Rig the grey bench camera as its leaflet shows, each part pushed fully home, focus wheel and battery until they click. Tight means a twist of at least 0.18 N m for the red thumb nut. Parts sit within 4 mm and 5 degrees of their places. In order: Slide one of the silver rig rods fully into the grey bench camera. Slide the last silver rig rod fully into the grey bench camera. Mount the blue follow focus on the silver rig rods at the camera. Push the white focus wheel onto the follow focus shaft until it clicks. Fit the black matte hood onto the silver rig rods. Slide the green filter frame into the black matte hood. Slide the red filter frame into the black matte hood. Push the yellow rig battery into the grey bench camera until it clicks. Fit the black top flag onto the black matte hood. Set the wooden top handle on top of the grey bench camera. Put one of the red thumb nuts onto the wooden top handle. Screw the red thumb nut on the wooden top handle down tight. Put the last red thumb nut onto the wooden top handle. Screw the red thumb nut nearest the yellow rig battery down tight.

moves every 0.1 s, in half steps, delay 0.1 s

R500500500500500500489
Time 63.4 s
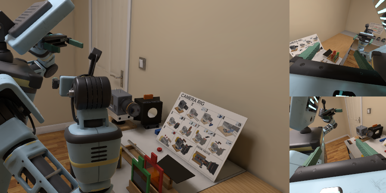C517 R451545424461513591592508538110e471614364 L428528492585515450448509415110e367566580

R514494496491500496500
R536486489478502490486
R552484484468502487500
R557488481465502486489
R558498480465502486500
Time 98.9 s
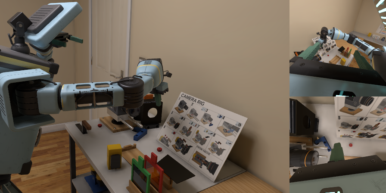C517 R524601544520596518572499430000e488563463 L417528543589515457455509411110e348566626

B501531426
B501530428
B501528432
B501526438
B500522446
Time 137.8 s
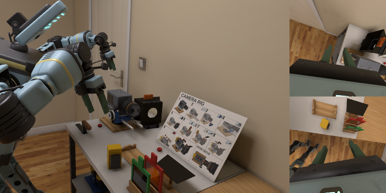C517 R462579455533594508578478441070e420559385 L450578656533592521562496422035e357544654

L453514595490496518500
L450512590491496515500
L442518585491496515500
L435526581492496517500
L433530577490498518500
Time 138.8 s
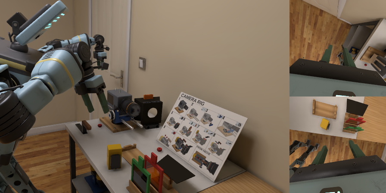C517 R462579456533594508578478441070e420559385 L423587695507600505566499425035e353550656

hold
hold
hold
B501497498
B504492495
B507487491
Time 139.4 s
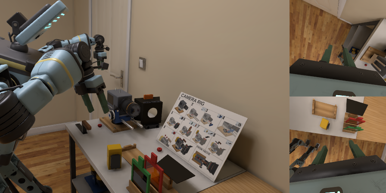C517 R462579455533594508577478441070e420559384 L424587694507600505566499425035e353550656

L505498497 B509483487
B511478483
B513474480
B514470477
B515468475
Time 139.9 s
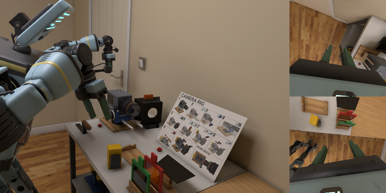C517 R467579438534594506574478436070e421559372 L444587679507600505561499421035e369550646

B517465474
B518464473
B518463472
B518464472
B517464473
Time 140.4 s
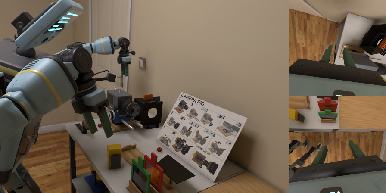C517 R473579408534594502567478429070e420559348 L474587651508600504553500415035e395550627

B516466474
B516468476
B515471478
B513474480
B510478483
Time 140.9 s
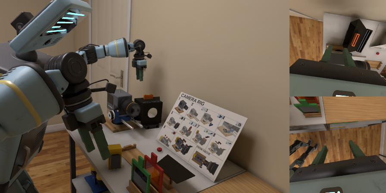C517 R475579382534594499560478423070e416559326 L499587623508600504545500411035e419550606

B508483487
B506488491
B504493494
hold
hold
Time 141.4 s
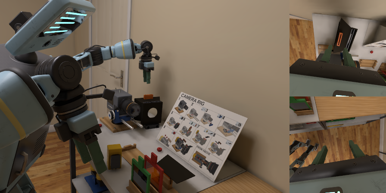C517 R475579371534594498557478421070e414559316 L509587611508600503541500409035e429550595

hold
hold
hold
L497522507
L494540513501498502500
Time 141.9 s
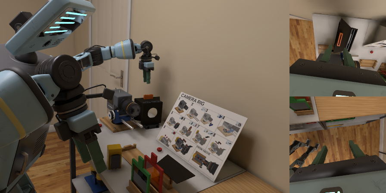C517 R475579371534594498557478421070e414559316 L508587611509600503541500409035e429550595

L501534509503498501500
L511514495502502499500
L509502492502502499500
hold
hold
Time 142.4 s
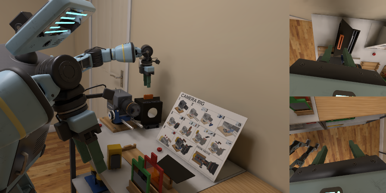C517 R475579371534594498557478421070e414559316 L509593612508600505541501409035e429552596

hold
hold
hold
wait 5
L507518496
L511538491500502500500
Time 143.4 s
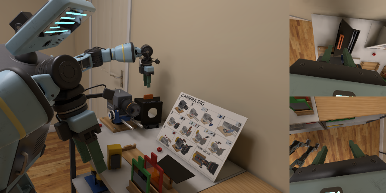C517 R475579371534594498557478421070e414559316 L509593612508600505541501409035e429552596

L511548491
L510548496
L507548500
L504546502
L501532502
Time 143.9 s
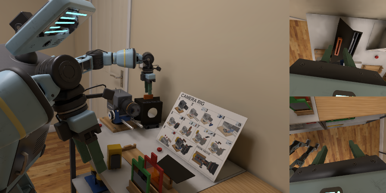C517 R475579371534594498557478421070e414559316 L512605611508600505540501408035e431555596

L500518500
hold
L500502500
L500500500499500498465
hold
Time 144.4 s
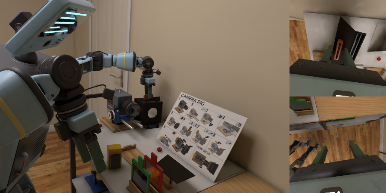C517 R475579371534594498557478421070e414559316 L512610611508600505540501408035e431557596

hold
hold
hold
hold
L501460497501506502500
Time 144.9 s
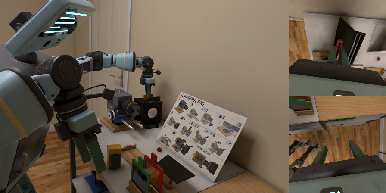C517 R475579371534594498557478421070e414559316 L512610611509599504540500408012e430557596

L501422494501514502500
L504410483500524500500e507466493
L502420480498534501500e508468490
L502424480498538501500e509472488
L502428480501538502500e513470487
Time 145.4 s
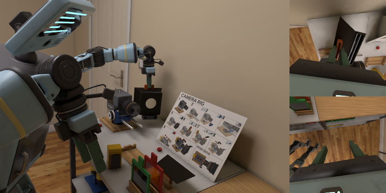C517 R475579371534594498557478421070e414559316 L512591608507600503520502402012e433551594

L501430478501538502500
L501428476500536500500
L500432474498536501500
L504432472499538503500
L503434470501538502500
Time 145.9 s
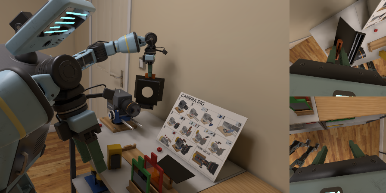C517 R475579371534594498557478421070e414559316 L512573602505600502484503401012e436544590

L502434468500538500500
L502434468498536501500
L500436467499536503500
L502438461499538503500
L502442458499538503500
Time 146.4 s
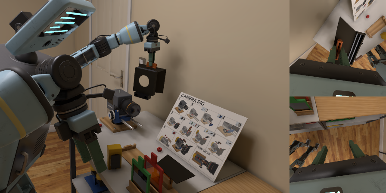C517 R475579371534594498557478421070e414559316 L513556593503600502450503414012e441535583

L504448453498536501500e510466468
L502450447498536501500e505458466
L499452446498538501500e504456465
L502454447499538503500e507458458
L504464446499536503500e508464460
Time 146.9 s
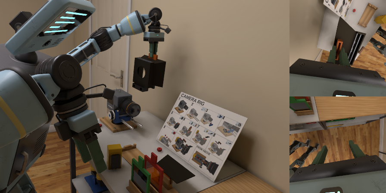C517 R475579371534594498557478421070e414559316 L513542579502600500422501437012e444525574

L504470441498536501500e503470467
L501490441498538501500e501486483
L500500439498538501500
L501512438499538503500
L500516436498538504500
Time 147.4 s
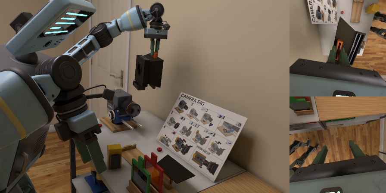C517 R475579371534594498557478421070e414559316 L514539563501600499405500468012e445519568

L500522436498538504500
L501526441497536502500
L501532445497536502500
L500540451498538504500
L500548455499538503500
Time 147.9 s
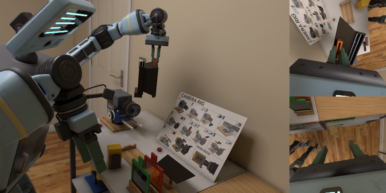C517 R475579371534594498557478421070e414559316 L514547547499600498400499504012e446521569

L501554460497536502500e507516507
L500556462497536502500e505518508
L498556463498538504500e511518503
L499558465499538503500e514520500
L501558464498538501500e514520500
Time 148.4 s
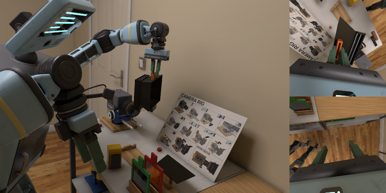C517 R475579371534594498557478421070e414559316 L515563536496600497408498539012e448526571

L500556467497536502500
L502556468497536502500
L502562468498536501500
L502560468498538501500
L501558471498538501500
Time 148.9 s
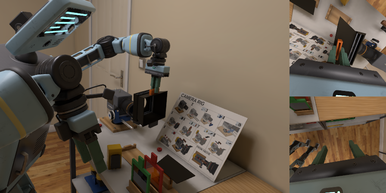C517 R475579371534594498557478421070e414559316 L515580527495600496428500569012e452533571

L499558475498534501500e517522494
L487552501499524503500e499516510
L475540528501514502500
L477520531
L487504517
